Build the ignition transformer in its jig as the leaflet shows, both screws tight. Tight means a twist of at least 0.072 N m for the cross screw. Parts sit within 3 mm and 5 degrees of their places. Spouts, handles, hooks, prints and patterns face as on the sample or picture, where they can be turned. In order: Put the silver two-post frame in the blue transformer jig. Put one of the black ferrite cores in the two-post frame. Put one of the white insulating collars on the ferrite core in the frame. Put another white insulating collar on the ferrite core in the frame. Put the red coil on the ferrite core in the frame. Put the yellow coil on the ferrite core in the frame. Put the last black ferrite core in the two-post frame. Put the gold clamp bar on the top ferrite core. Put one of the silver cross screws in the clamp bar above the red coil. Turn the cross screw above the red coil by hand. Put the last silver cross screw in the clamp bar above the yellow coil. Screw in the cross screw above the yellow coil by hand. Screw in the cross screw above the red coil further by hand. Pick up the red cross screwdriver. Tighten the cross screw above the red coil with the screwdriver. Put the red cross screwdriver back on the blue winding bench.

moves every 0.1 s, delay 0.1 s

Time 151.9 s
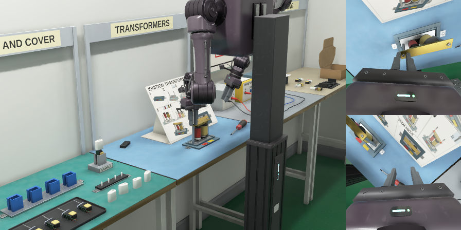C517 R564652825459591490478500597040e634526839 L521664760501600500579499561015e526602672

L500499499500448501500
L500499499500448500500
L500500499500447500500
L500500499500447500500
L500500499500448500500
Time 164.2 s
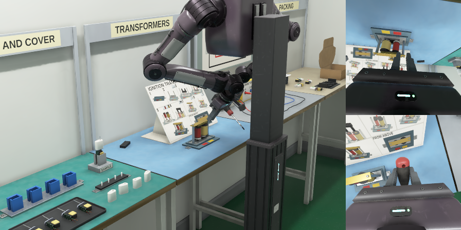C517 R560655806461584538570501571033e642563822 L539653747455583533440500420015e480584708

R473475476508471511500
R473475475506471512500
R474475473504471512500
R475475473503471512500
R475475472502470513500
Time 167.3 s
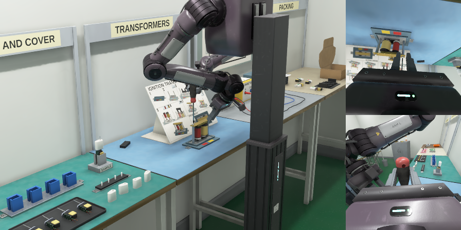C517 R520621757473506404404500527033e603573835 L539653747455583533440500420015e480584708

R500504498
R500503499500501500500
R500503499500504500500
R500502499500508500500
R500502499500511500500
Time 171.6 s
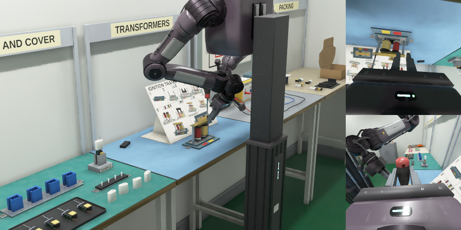C517 R537623781452505413412500548033e627558836 L539653747455583533440500420015e480584708

R500502499501508500500
R500503500500510500500
R500502500500512499500
R500502500501512499500
R500502500500512499500
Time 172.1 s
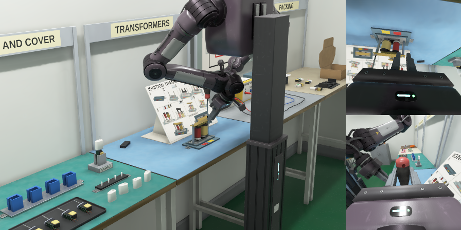C517 R537623782439505421421500561033e632556834 L540653747455583533440500420015e480584708

R500502501500512499500
R500502500500512499500
R500502501500512499500
R500502500500512499500
R500502501500513499500
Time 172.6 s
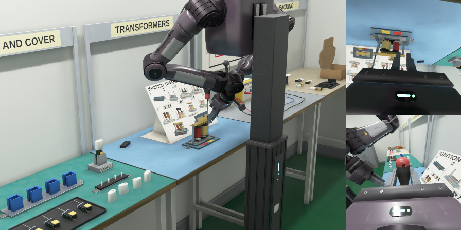C517 R536623782424505435435499576033e638553831 L539653747455583533440500420015e480584708

R500502501500513499500
R500502500500512499500
R500501500500510499500
R500498500500503499500
R501495499500498499500
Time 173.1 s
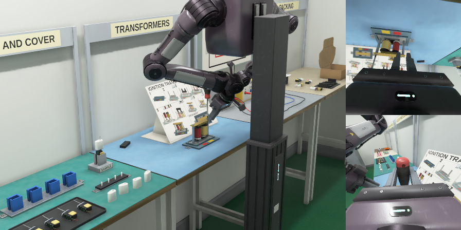C517 R536623783412505453453499588033e641553828 L539653747455583533440500420015e480584708

R501491498500497499500
R500489498
R500492498
hold
hold
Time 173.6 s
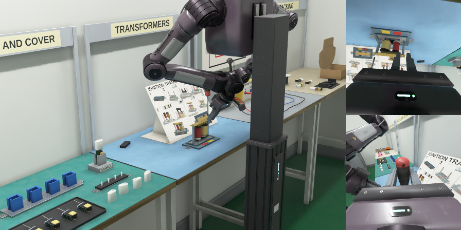C517 R536619783414506450450500587033e641550830 L539653747455583533440500420015e480584708

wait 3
R500500499
hold
R500500498
hold
hold
R501497501502506497500 L502496495500500500530
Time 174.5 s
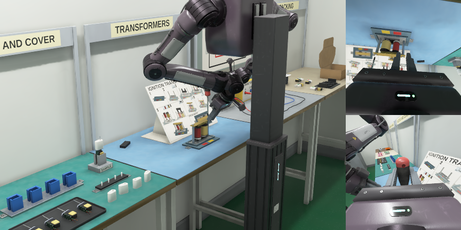C517 R536619783413506450450500587033e641550830 L539653747455583533440500420015e480584708

R502496504503512494500 L504492490
R507504510504519490500 L506487485
R511514516505524487500 L507485482
R515521519504526485500 L507487484
R517525521502527485500 L505490489
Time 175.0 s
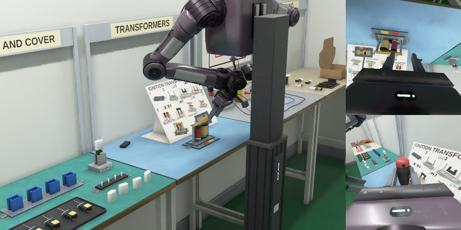C517 R539623789405524480479500598033e643545830 L542647741455583534440500420045e479583709

R519527521501528485500 L502495494
R520527520500527484500
R520526520498527484500e505519486
R520526520496527485500e504521484
R521526519494527485500
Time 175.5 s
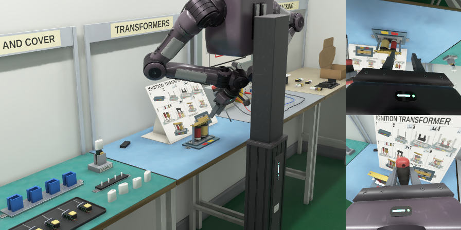C517 R550637801418551526530500595033e647553823 L543646739455583533440500420045e480583709

R522526518493527486500
R522525517492527487500
R523526516491527487500
R523525516489527488500
R522524515488527490500
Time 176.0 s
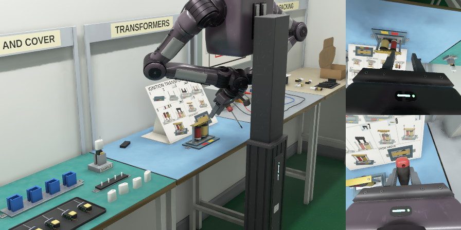C517 R562652811454574549573500568033e648563814 L543646739455583533440500420045e480583709

R522525514487526491500 L500499499
R521524512486525493500
R520521511487524494500
R518519509488522495500
R516519509488522497500
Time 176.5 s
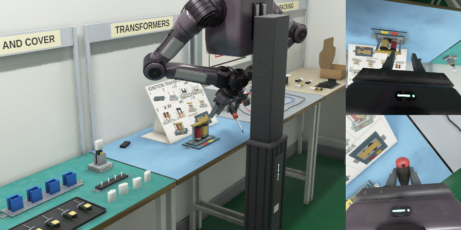C517 R574665819489590542596500527033e648564814 L543646739455583533440500420045e480583709

R517519508487522499500
R519520508486523500500
R520521510485525500500
R519522511484526502500e486537450
R517522511485526504500
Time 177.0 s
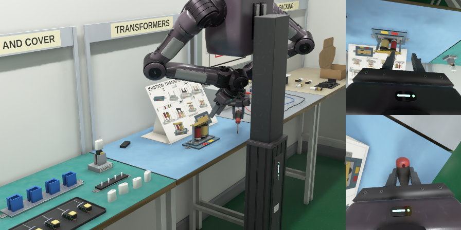C517 R584677825503598518598500482033e652573791 L543645739455583533440500420045e480583709

R514521509486523504500
R509519504490516503500 L500500499
R504515501496508502500
R501510499499503501500
R501506499500501500515
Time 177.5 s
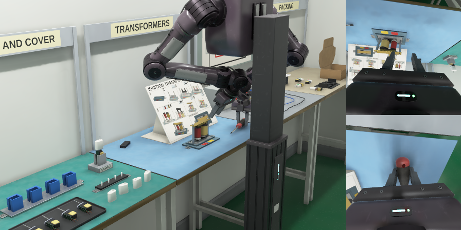C517 R589688828500600500588500452033e643585781 L543646739455583533440500420045e480583709

R500502499
hold
hold
hold
hold
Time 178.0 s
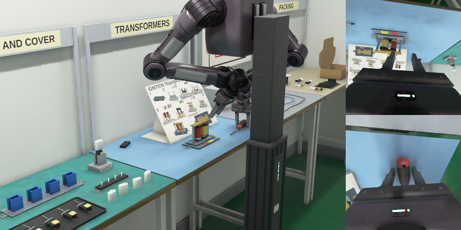C517 R589689828500600500588500452048e642586781 L543646739455583533440500420045e480583709

R500498499
R500494499
R500488499
R501480499
R501473499
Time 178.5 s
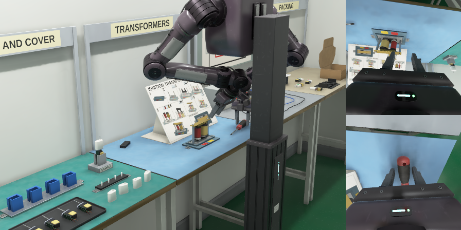C517 R589685828500600500588500452048e643586781 L543646739455583533440500420045e480583709

R500470498e504496497
R500472498
R500481499
R500489499
hold
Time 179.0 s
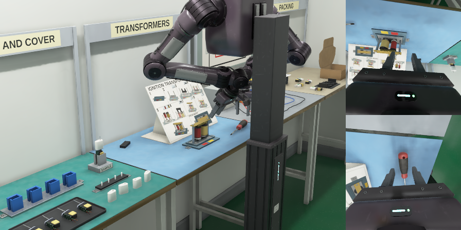C517 R589672828500600500588500452048e644584779 L543646739455583533440500420045e480583709

hold
hold
hold
hold
hold
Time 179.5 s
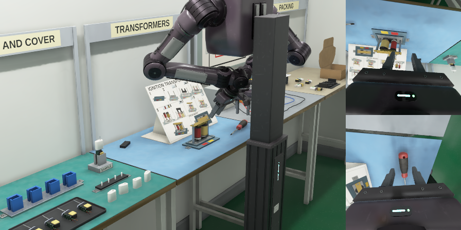C517 R589672828500600500588500452048e644584779 L543646739455583533440500420045e480583709

hold
hold
hold
